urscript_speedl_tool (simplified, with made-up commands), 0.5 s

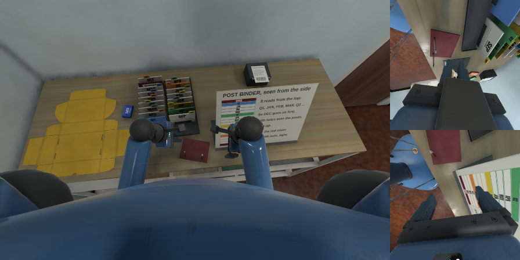R 142 692 245, -8 99 14, 10 -13 99, 94. L -73 690 275, 39 88 26, 1 -28 96, 17. Base. Head 0 66. Camera 845, 0 91 41, 100 0 0

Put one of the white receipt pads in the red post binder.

right: speedl(in_tool([0.063, -0.004, 0.018, 0.08, 0.02, -0.03]), a=5)
right: rq_move(0)
left: speedl(in_tool([0.047, 0.077, -0.008, 0.22, 0.14, 1.35]), a=5)
left: rq_move(208)
set_base([0.000, 0.000, 0.000])
set_head([0.00, 0.00])
